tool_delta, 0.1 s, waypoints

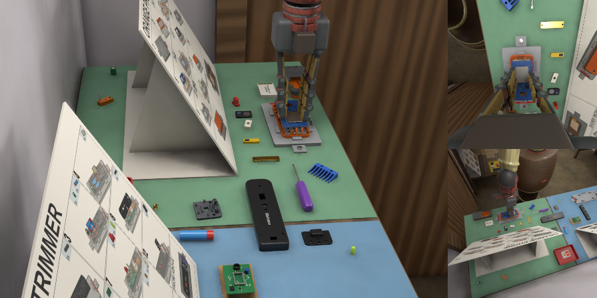R 141 568 1052, 0 100 0, -99 0 -11, 25. Base. Camera 1418, 1 53 85, 100 -2 0

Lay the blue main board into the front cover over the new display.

R500500509500500501491 B500500500
